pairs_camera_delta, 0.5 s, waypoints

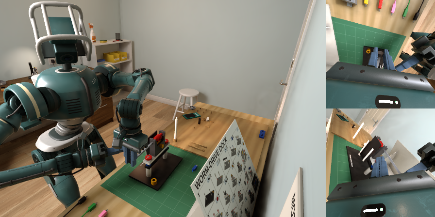R -158 159 781, 91 -16 39, 24 -56 -79, 0. L -115 186 698, -7 89 44, -85 -28 44, 16. Base. Camera 637, 3 -91 -42

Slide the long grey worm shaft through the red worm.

R: position x=+0 y=+0 z=+0 grip=+5 | L: position x=+1 y=-1 z=+2 rotation rx=+0.0 ry=+0.3 rz=+0.1 grip=-16 | base forward=+0 left=+0 turn_left=+0.0
